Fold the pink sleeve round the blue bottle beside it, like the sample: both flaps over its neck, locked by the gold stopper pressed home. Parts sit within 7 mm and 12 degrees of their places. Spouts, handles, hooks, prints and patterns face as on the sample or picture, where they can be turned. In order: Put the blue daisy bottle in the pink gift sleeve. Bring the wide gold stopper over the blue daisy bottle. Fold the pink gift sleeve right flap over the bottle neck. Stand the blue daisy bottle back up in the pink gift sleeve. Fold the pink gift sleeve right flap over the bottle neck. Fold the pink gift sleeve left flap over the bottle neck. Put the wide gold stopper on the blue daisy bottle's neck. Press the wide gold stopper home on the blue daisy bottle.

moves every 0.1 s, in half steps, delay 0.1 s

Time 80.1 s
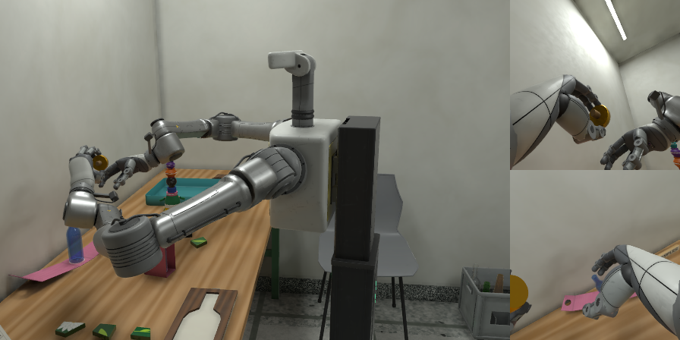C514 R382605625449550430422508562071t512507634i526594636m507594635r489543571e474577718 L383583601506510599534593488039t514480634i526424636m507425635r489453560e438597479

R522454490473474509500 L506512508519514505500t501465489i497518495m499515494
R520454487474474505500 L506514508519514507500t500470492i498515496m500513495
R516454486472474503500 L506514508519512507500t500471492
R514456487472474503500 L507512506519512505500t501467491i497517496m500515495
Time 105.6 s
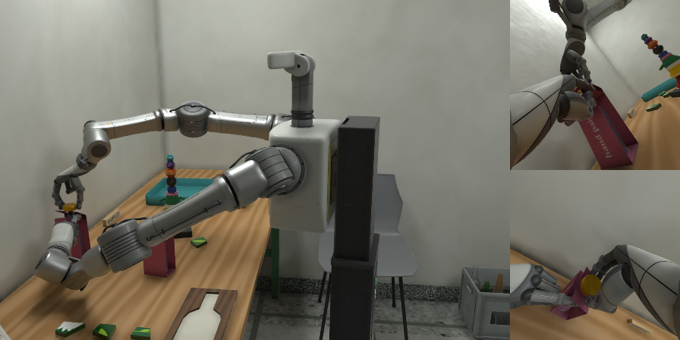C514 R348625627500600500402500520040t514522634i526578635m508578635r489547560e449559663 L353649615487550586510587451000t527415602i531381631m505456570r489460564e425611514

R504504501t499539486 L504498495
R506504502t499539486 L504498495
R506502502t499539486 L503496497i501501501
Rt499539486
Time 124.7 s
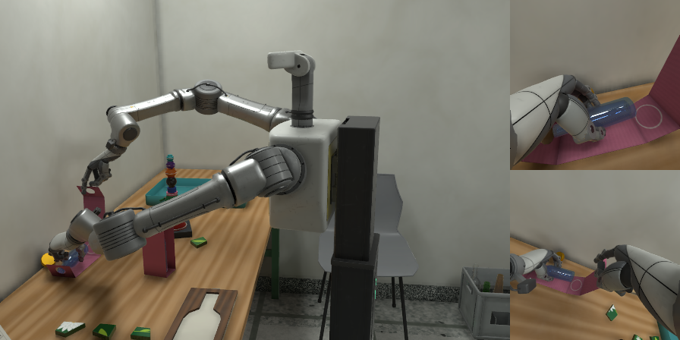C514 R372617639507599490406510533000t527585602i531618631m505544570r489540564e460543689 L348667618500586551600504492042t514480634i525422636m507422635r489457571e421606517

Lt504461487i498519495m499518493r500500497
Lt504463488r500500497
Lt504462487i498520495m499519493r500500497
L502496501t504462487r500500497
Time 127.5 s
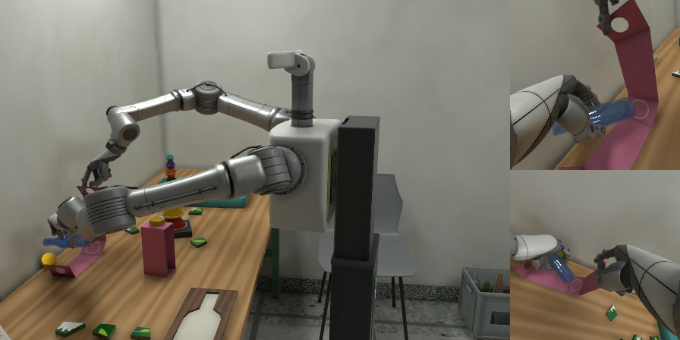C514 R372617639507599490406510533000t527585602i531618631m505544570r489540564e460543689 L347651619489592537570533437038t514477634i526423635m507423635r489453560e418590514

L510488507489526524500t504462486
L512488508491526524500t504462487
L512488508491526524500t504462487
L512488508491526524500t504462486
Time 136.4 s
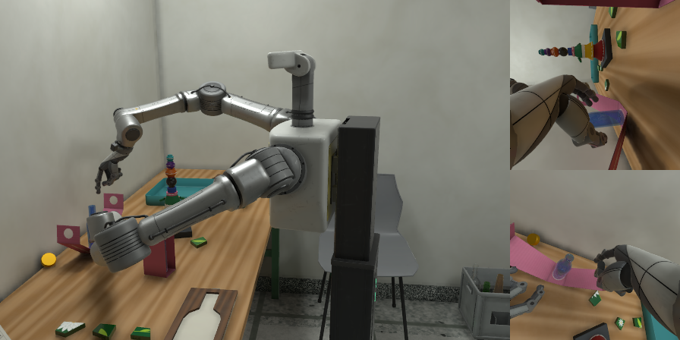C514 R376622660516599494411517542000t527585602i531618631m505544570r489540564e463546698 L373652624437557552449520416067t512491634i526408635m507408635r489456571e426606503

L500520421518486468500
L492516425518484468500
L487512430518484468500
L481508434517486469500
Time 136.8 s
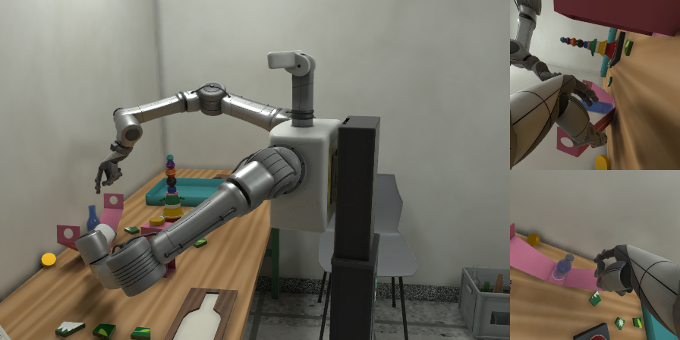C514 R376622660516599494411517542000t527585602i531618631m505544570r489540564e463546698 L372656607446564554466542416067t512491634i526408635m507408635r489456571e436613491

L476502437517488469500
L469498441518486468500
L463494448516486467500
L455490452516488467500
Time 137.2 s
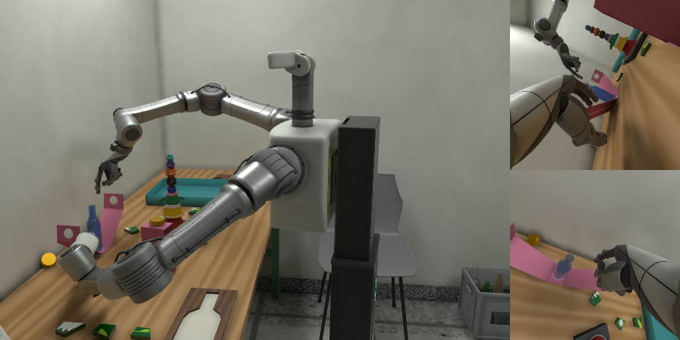C514 R376622660516599494411517542000t527585602i531618631m505544570r489540564e463546698 L367657594457569558486559420067t512491634i526408635m507408635r489456571e441614485

L450484457516488467500
L452482465513490470500
L456482473511492476500
L469486483507494483500
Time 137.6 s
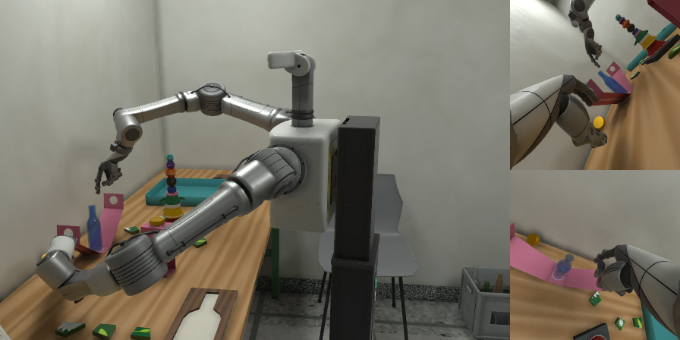C514 R376622660516599494411517542000t527585602i531618631m505544570r489540564e463546698 L356654585469571563507568427067t512491634i526408635m507408635r489456571e438610485

hold
L500496500500498500500
L504498501
hold
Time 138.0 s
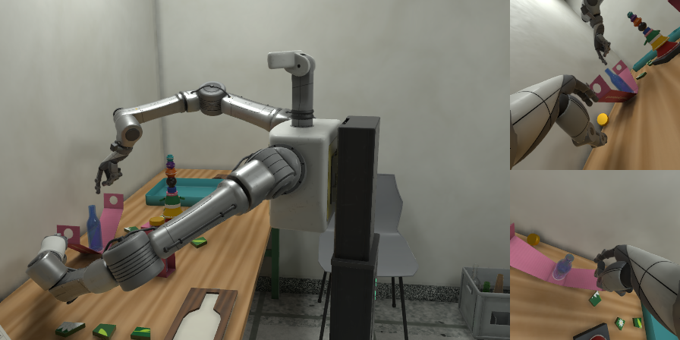C514 R376622660516599494411517542000t527585602i531618631m505544570r489540564e463546698 L353653583472571564512569429067t512491634i526408635m507408635r489456571e437608487

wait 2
Lt501492501i500490499m500495501r500500502
Lt507460499i501470493m500480501r500501517
Lt512433488i502452481m499454494r496473551
Lt516419467i502457477m498445484r493417550
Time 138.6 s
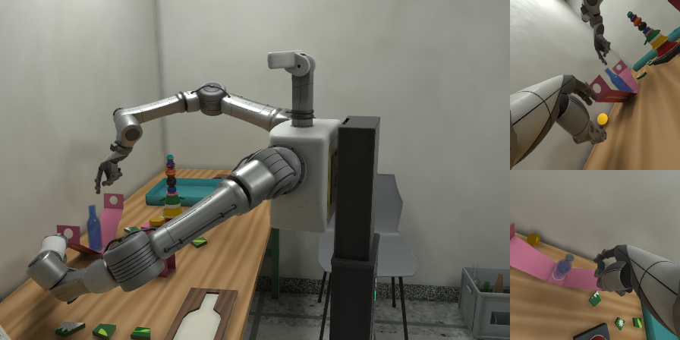C514 R376622660516599494411517542000t527585602i531618631m505544570r489540564e463546698 L353653583471571564512569428064t514477635i526394634m507400637r490458577e437608487

Lt512445470i501474482m498458480r493396516
Lt506474481i500489491r496423484
Lt502492492i501493492m499489490r499470482
Lt500498498i501500500m500503503r500491491
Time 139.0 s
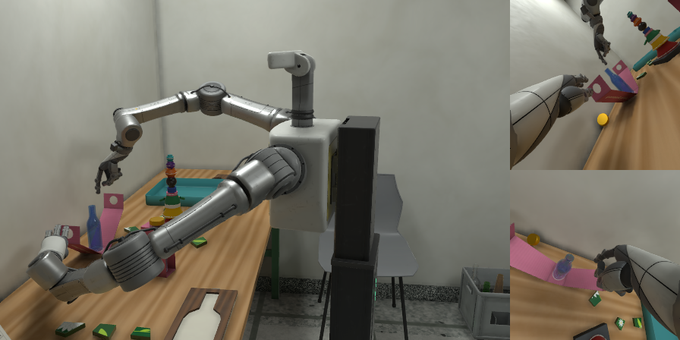C514 R376622660516599494411517542000t527585602i531618631m505544570r489540564e463546698 L353653583471571564512569428038t529400606i528350610m505342618r482356617e437608487

Lt500502499i502512510m500554522r501524514
Lt498511500i502523517m501606500r505583513
Lt498513499i502525516m501600452r507607471
Lt498514499i501517508m500555437r506573435
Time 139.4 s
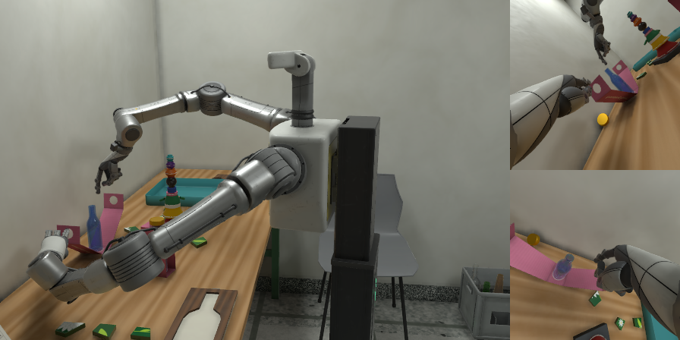C514 R376622660516599494411517542000t527585602i531618631m505544570r489540564e463546698 L353653583471571564512569428001t529400603i530363622m506403636r483386629e437608487

Lt499507500i501507502
Lt499504499m500501489
Lt500501497r500500495
Lt500501500m500499494r500502506
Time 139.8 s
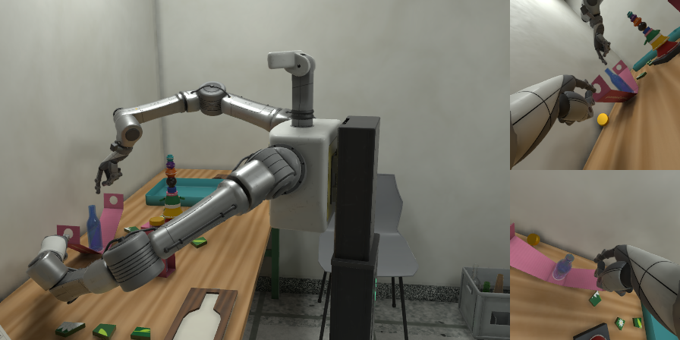C514 R376622660516599494411517542000t527585602i531618631m505544570r489540564e463546698 L353653583471571564512569428000t527413602i531381631m505457576r489459565e437608487

Lr499500508
Lr498500509
Lr498499509
Lr499498509
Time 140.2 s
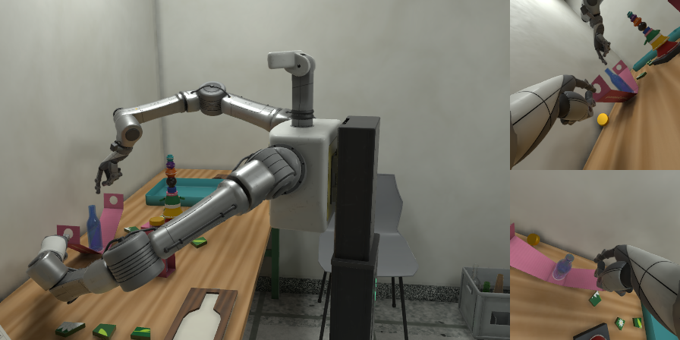C514 R376622660516599494411517542000t527585602i531618631m505544570r489540564e463546698 L353653583471571564512569428000t527414602i531381631m505456571r488460572e437608487

Lr500497509
Lr500497509
Lr500496509
Lr500495509
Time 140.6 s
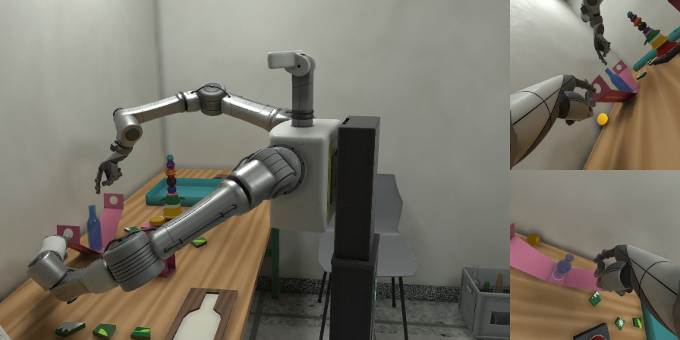C514 R376622660516599494411517542000t527585602i531618631m505544570r489540564e463546698 L353653583471571564512569428000t527414602i531381631m505456571r487458584e437608487

Lr500494509
Lr500494509
Lr501493509
Lr501492508
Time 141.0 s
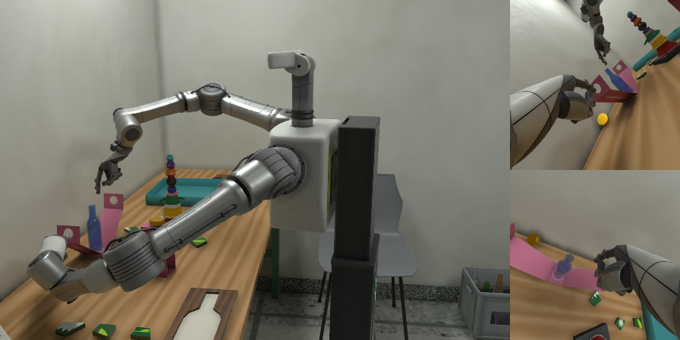C514 R376622660516599494411517542000t527585602i531618631m505544570r489540564e463546698 L353653583471571564512569428000t527414602i531381631m505456571r487451597e437608487

L503498505r500491508
R506498500500498500500 L506500516r500491507
R508500500500494500500 L508500531r500490507
R509502498498492499500 L512496547r500489506
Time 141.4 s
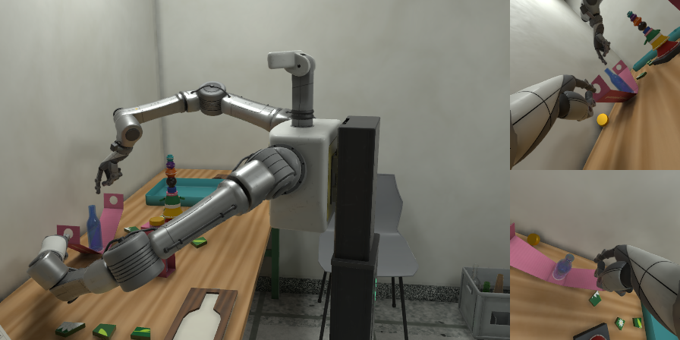C514 R376622660516599494411517541000t527585602i531618631m505544570r489540564e463546698 L353654585471571564512569428000t527414602i531381631m505456571r488440608e436609487

R509502498498492499500 L513488556502502499500r500489506
R509502498498490501500 L514478560507502498500r500492505
R509502498498490501500 L514470560511502497500r500495504
R511504497498492501500 L514466560512500495500r500496504
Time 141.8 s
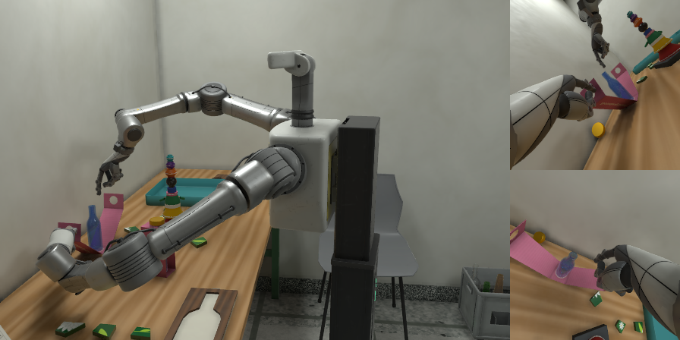C514 R377623659516598494408517535000t527585602i531618631m505544570r489540564e464546700 L356652596473570566512570430000t527414602i531381631m505456571r488426616e435611492

R511504497498492501500 L516468561512500495500r500497504
R509502496498490499500 L517472563512502495500r500497503
R509502498498490499500 L517478563512502495500r500496503
R509504498498490501500 L517482563511502497500r500496503
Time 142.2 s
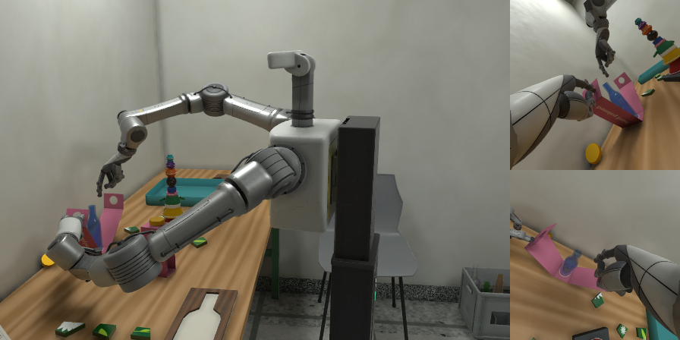C514 R379624659517598494406517529000t527585602i531618631m505544570r489540564e465547702 L359645609476565572514576436000t527414602i531381631m505456571r488422621e433615497

R509504498498490501500 L518488561511500497500r500496503
R509502496498492501500 L518492561509500496500r501497503
R509502496498492499500 L517496557507500498500r501496503
R507502496498492499500 L515496548507500498500r500496503
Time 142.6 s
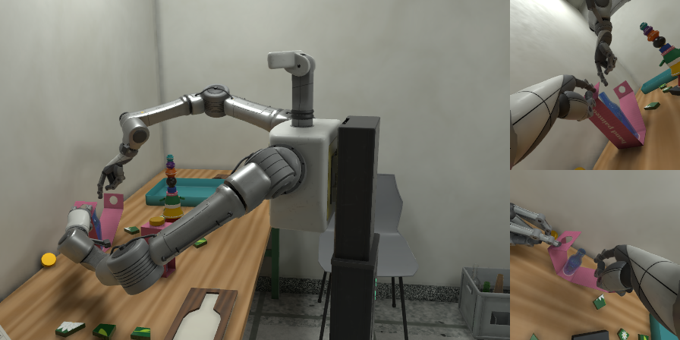C514 R380625658516598494404517522000t527585602i531618631m505544570r489540564e466548704 L362643623479560577517580442000t527414602i531381631m505456571r488416625e432621505

R507502498498494499500 L512498537506500500500r500496503
L509498521r500496502
Lr500495502
Lr500495502
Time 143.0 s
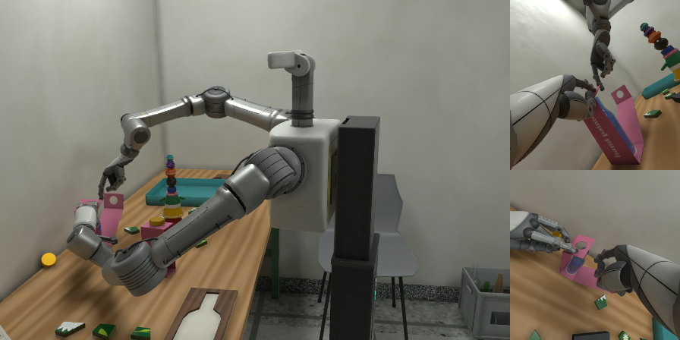C514 R381626657517598494403518517000t527585602i531618631m505544570r489540564e467549705 L364642631479557579517582445000t527414602i531381631m505456571r489411629e433625511

Lr500495502
hold
hold
hold
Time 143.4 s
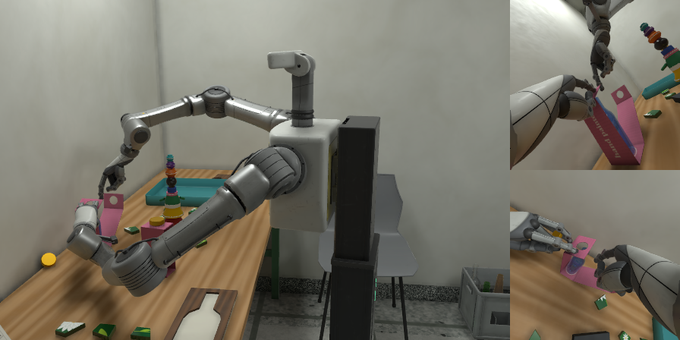C514 R381626657517598493403518518000t527585602i531618631m505544570r489540564e467549705 L364642631479557579517582445000t527414602i531381631m505456571r489405631e433625511

R504498495 L502498507
R503498488 L504498514
R505500491 L506498514
R505502495 L506498510
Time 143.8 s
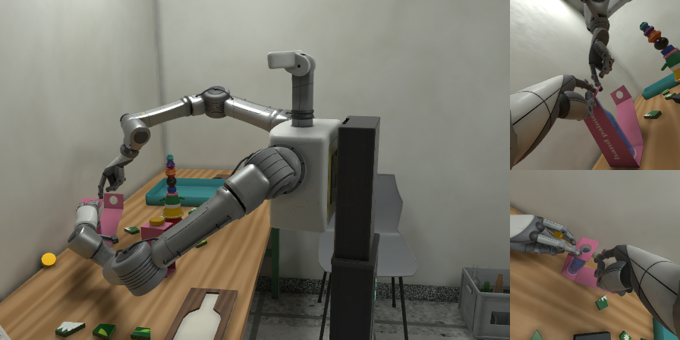C514 R381626656517598494403518517000t527585602i531618631m505544570r489540564e466549705 L364642633480557579517582445000t527414602i531381631m505456571r489404631e432625512

R504502499 L503500505
R502504501 L502504501
R503510503 L502506501
R503516505 L504506501
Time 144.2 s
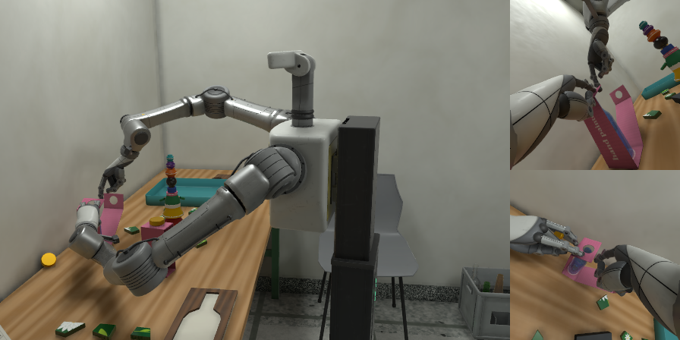C514 R381627656517598494403518518000t527585602i531618631m505544570r489540564e466550704 L365643633479557579517582445000t527414602i531381631m505456570r489404631e432626513

R505518505 L504506501
R505518505 L503508503
R505516505e497508497 L503508503
R503512505 L504506501
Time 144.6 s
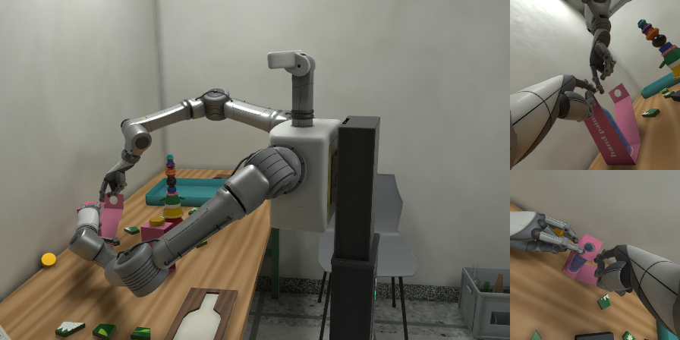C514 R382631657517598493403518518000t527585602i531618631m505544570r489540564e466552705 L365645634479557579517582445000t527414602i531381631m505456570r489404631e433627514

R504504507 L504504499
R505502512 L504502501
R506500510
R503498505
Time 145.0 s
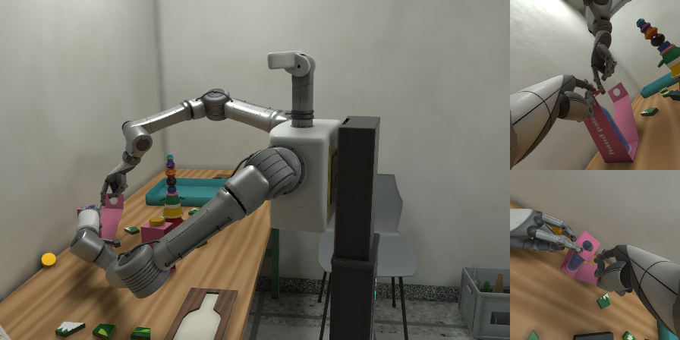C514 R382633659517598494403518517000t527585602i531618631m505544570r489540564e467552706 L365646634479557579517582445000t527414602i531380631m505456570r489404631e433628514

hold
L502498499
hold
hold
hold
